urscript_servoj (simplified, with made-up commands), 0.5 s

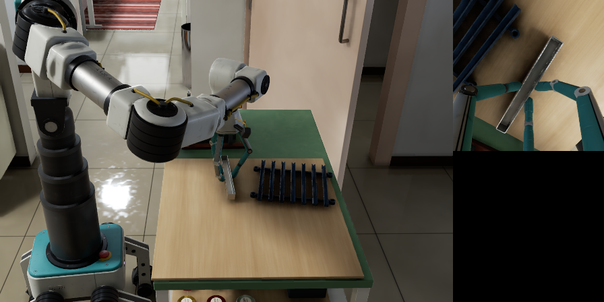R joints 75 55 -83 109 -104 85 56, 459 -198 34, 0 0 -100, -100 5 0, 24, tips 0 -20 199, 15 9 199, -15 9 199. Torso joints 310. Camera 264 -1342 840, 14 83 -53, 99 -16 2
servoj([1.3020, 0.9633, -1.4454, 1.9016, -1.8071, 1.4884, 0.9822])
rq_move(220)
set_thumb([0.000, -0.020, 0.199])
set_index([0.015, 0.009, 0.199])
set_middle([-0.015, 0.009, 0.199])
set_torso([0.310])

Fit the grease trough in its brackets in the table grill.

servoj([1.4676, 0.7649, -1.3875, 1.8445, -1.6749, 1.6710, 1.1187])
rq_move(242)
set_thumb([0.000, -0.012, 0.197])
set_index([0.011, 0.003, 0.197])
set_middle([-0.010, 0.003, 0.197])
